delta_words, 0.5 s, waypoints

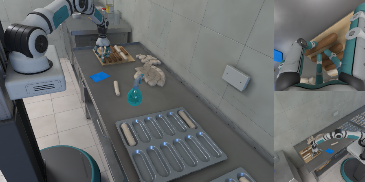R -209 660 1372, 0 100 0, 91 0 42, 32, tips 0 -24 147, 111 -36 131, 14 19 146, -14 19 146, -113 -36 129. Base. Camera 1467, 5 58 81, 100 -8 0

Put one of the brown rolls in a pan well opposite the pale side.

R down 17 away 1 tipaway 0 open 1t500500500i502499498m500500500r500500500l500500500
